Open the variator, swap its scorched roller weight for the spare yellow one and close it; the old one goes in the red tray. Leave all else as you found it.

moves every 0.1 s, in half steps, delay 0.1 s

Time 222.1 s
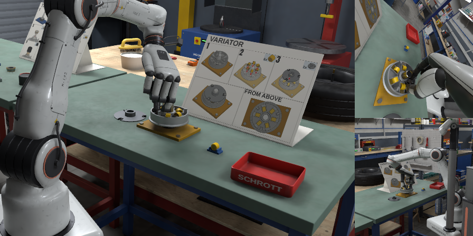C521 R491610560482598490547500412003t530546677i529583678m508557591r486557593l470555585e440527500

Rt499508500
hold
Rt500505499
Rt502504498
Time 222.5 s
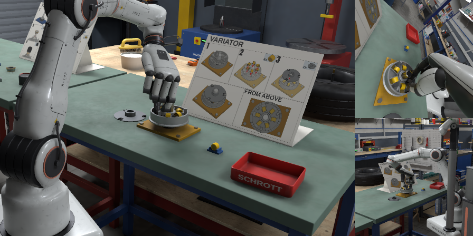C521 R491610560482598490547500412000t529551678i530584678m508557591r486557593l470555585e440527500

Rt501500499
Rt501499499
Rt501500499
hold
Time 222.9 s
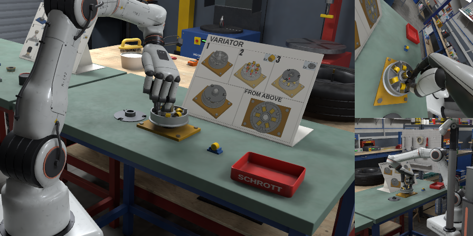C521 R491610560482598490547500412000t530549677i530584678m508557591r486557593l470555585e440527500

Rt502503499
Rt502505499
Rt502507499
Rt502509499
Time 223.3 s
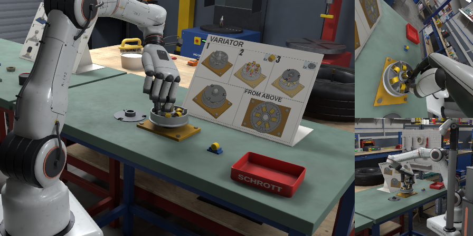C521 R491610560482598490547500412000t531550677i530583678m508557591r486557593l470555585e440527500

Rt502500499i500507501
Rt502496498i500506500
Ri500505500
R502502496t501495498
